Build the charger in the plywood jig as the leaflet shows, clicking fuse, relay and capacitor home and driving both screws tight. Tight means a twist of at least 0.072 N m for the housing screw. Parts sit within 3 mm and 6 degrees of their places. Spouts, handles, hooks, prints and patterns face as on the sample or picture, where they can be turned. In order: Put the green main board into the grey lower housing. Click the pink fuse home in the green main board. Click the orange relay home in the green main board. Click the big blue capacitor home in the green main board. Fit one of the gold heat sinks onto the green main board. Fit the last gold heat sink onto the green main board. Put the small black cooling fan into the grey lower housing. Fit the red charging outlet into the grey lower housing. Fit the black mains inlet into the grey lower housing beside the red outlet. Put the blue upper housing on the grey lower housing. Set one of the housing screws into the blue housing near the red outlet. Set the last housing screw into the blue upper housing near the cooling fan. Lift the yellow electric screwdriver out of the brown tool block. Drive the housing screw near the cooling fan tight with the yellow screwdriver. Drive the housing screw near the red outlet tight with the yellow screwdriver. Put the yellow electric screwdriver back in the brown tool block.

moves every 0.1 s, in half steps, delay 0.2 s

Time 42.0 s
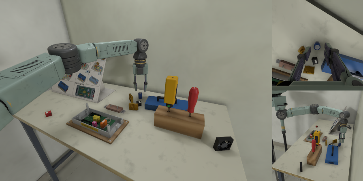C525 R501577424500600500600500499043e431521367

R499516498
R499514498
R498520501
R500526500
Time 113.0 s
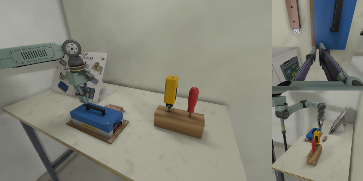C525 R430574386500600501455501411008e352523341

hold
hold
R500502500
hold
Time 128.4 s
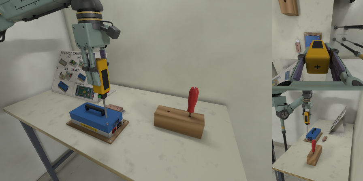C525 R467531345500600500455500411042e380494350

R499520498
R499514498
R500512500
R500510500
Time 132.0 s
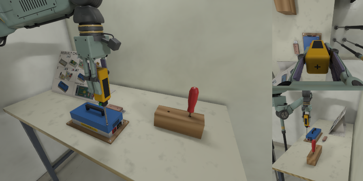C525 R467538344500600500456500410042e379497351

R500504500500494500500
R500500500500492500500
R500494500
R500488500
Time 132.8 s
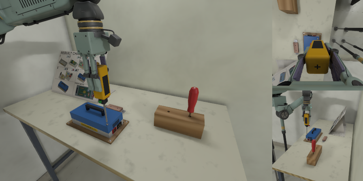C525 R467535344500600500460500408042e379496350

R581474522e588502538
R597486528502502499500
R603494527
R606494528
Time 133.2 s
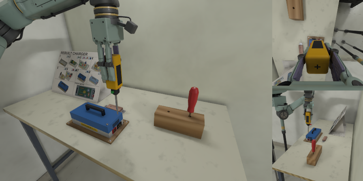C525 R480529348500600499460499408042e391493354

R606496528
R601498528
R604498529501502497500
R603500527
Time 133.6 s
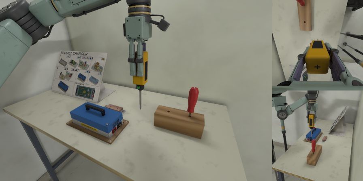C525 R502528354500600500460499409042e413491358

R596508526502502499500
R584514525
R561520518
R533522509501502497500
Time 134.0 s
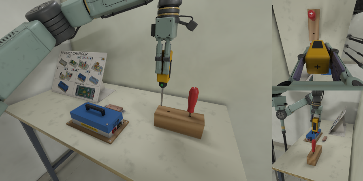C525 R523529359499600499458499409042e434493357

R511516504
hold
hold
hold
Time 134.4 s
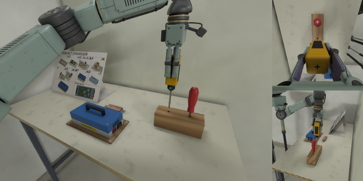C525 R530533361500600500457500409042e443496356

R500498500
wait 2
R500510500
R500522500
R500528500501498502500
R500528500
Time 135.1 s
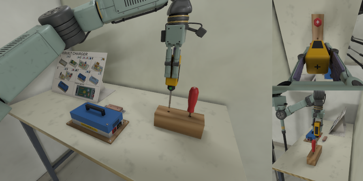C525 R530534361501600500457500409042e442496356

R500536500500500500500
R498544501
R498550501
R500550500
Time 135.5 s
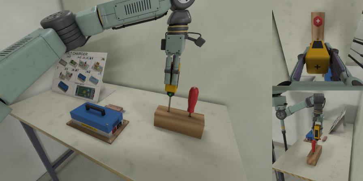C525 R530541361500600500458500409042e442499358

R500540500
R500526500
R500512500
hold
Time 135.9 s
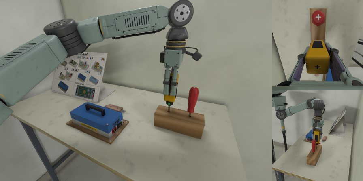C525 R530551362500600500458500409042e440503360

hold
R500500500502500499516
hold
R500500500500500500500
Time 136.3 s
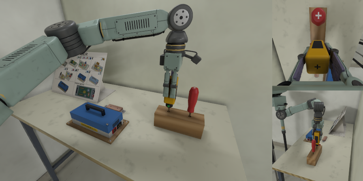C525 R530553362500600500458500409042e440504361

hold
hold
hold
hold
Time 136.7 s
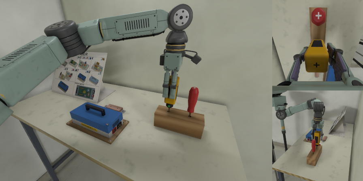C525 R530553362500600500458500409058e440504361

hold
R500484500
R500466500
R499446498
R499432498
R500426500
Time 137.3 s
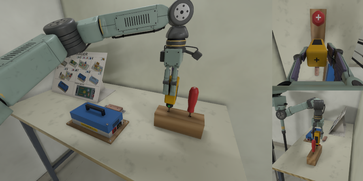C525 R530548362500600500458500409058e441503360

R500426500
R500444500
R500462500
R500482500
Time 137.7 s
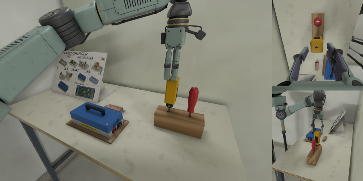C525 R530532361500600500458500409058e443495356

R500494500
hold
hold
hold
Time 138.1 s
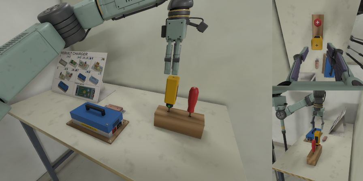C525 R530530361500600500458500409058e443494355

hold
hold
hold
hold
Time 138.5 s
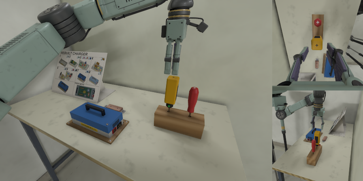C525 R530530361500600500458500409058e443494355

hold
hold
hold
hold
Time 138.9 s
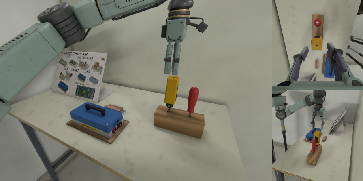C525 R530530361500600500458500409058e443494355

done
